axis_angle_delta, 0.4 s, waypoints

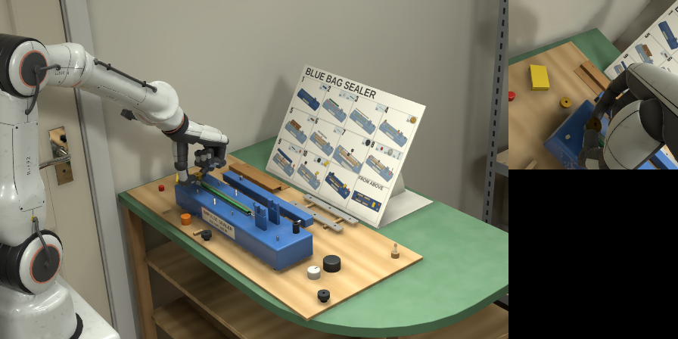R 584 212 77, 2 0 -100, 96 27 2, 7, tips 24 46 154, 25 86 156, 9 63 91, -14 59 80, -31 59 73. Base. Camera -321 -1293 960, 52 73 -44, 80 -60 -5

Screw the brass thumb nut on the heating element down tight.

position: 0.0 0.0 0.0; gripper: 1.4; thumb: -0.1 -0.5 0.0; index: 0.1 0.5 0.0; middle: 0.0 0.1 0.3; ring: 0.0 0.1 0.3; little: 0.1 -0.1 0.3
base: 0.0 0.0 0.0
